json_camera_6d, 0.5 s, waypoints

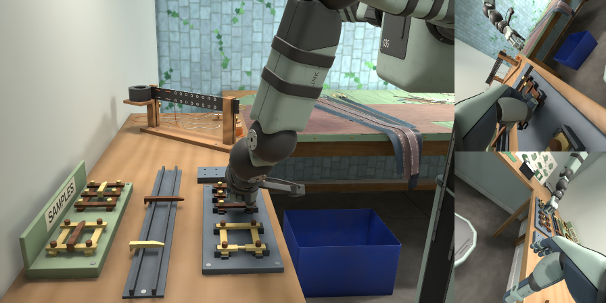R 143 -46 1112, 1 94 34, -38 32 -87, 81, tips 13 -10 103, 18 89 104, 3 90 105, -11 90 102. L 25 117 797, -12 87 49, 4 49 -87, 0, tips 29 -58 81, 18 -36 53, 4 -34 54, -8 -32 49. Base. Camera 399, 1 -94 -34
{"right": {"position": [0.143, -0.046, 1.112], "rotation": [0.924, 0.126, -0.362, -0.384, 0.315, -0.868], "gripper": 0.081, "thumb": [0.013, -0.010, 0.103], "index": [0.018, 0.089, 0.104], "middle": [0.003, 0.090, 0.105], "ring": [-0.011, 0.090, 0.102]}, "left": {"position": [0.025, 0.117, 0.797], "rotation": [0.992, 0.082, 0.096, 0.043, 0.494, -0.868], "gripper": 0.000, "thumb": [0.029, -0.058, 0.081], "index": [0.018, -0.036, 0.053], "middle": [0.004, -0.034, 0.054], "ring": [-0.008, -0.032, 0.049]}, "base": [0.000, 0.000, 0.000]}

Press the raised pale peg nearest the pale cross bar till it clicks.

{"right": {"position": [0.142, -0.045, 1.113], "rotation": [0.924, 0.125, -0.363, -0.384, 0.315, -0.868], "gripper": 0.081, "thumb": [0.013, -0.010, 0.103], "index": [0.018, 0.089, 0.104], "middle": [0.003, 0.090, 0.105], "ring": [-0.011, 0.090, 0.102]}, "left": {"position": [0.026, 0.100, 0.796], "rotation": [0.992, 0.083, 0.095, 0.044, 0.478, -0.877], "gripper": 0.000, "thumb": [0.029, -0.046, 0.094], "index": [0.018, -0.035, 0.053], "middle": [0.004, -0.034, 0.054], "ring": [-0.008, -0.032, 0.050]}, "base": [0.000, 0.000, 0.000]}
